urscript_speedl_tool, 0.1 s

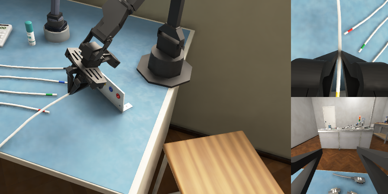R -838 391 808, -18 8 -98, -98 -3 18, 66. L -157 585 627, -41 90 -12, -64 -19 74, 6. Camera 1407, 7 68 73, 99 -10 0

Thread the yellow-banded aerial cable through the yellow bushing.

speedl(in_tool([0.000, 0.000, 0.000, 0.00, 0.00, 0.00]), a=5) # right
rq_move(0) # right
speedl(in_tool([-0.039, -0.013, 0.028, 0.02, -0.06, -0.01]), a=5) # left
rq_move(255) # left
